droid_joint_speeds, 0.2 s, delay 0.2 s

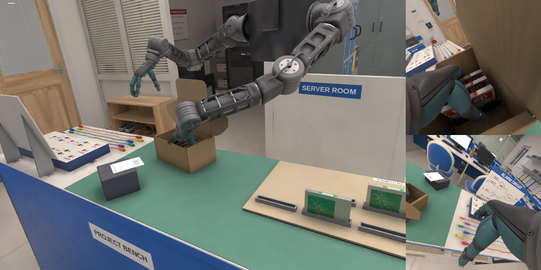R joints 21 60 -13 116 50 -79 29, 532 -365 231, 0 0 -100, 100 0 0, 96, tips 15 -12 123, 21 106 124, 4 106 125, -13 107 122. L joints 58 1 -60 36 89 -73 -64, 573 -35 30, -23 -1 -97, -2 100 -1, 73, tips 15 -3 125, 21 -92 127, 4 -91 126, -13 -91 122. Torso joints 383. Base. Camera 1102 745 465, -57 -74 -36, -76 64 -10

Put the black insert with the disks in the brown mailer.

[0.00, 0.00, 0.00, 0.00, 0.00, 0.00, 0.00, 0.00, 0.000, 0.000, 0.000, 0.000, 0.000, 0.000, 0.000, 0.000, 0.000, 0.000, 0.000, 0.000, 0.00, 0.03, 0.00, 0.07, 0.00, -0.01, 0.04, 0.19, 0.000, 0.000, 0.000, 0.000, 0.000, 0.000, 0.000, 0.000, 0.000, 0.000, 0.000, 0.000, 0.000, 0.000, 0.000, 0.00]
